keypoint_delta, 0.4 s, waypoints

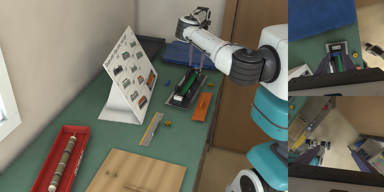R 789 461 1175, 0 100 0, 96 0 28, 128. L 270 698 1346, 0 100 0, 90 0 -43, 45. Base. Camera 782, 0 55 83, 100 -1 0

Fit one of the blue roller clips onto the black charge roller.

R500500500 L499503500491500505509500496 B500500500
